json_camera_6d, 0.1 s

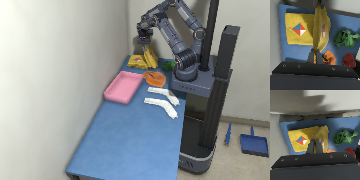R 115 -436 2187, 10 83 55, 97 4 -24, 7. L 86 -350 2077, 14 74 66, 97 4 -24, 7. Base. Camera 1159, -3 -80 -60
{"right": {"position": [0.115, -0.436, 2.187], "rotation": [0.219, -0.556, 0.802, 0.970, 0.038, -0.238], "gripper": 0.007}, "left": {"position": [0.086, -0.350, 2.077], "rotation": [0.201, -0.674, 0.711, 0.970, 0.037, -0.239], "gripper": 0.007}, "base": [0.000, 0.000, 0.000]}

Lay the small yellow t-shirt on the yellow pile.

{"right": {"position": [0.100, -0.435, 2.192], "rotation": [0.217, -0.556, 0.802, 0.973, 0.063, -0.220], "gripper": 0.007}, "left": {"position": [0.070, -0.350, 2.081], "rotation": [0.204, -0.674, 0.710, 0.973, 0.061, -0.221], "gripper": 0.004}, "base": [0.000, 0.000, 0.000]}
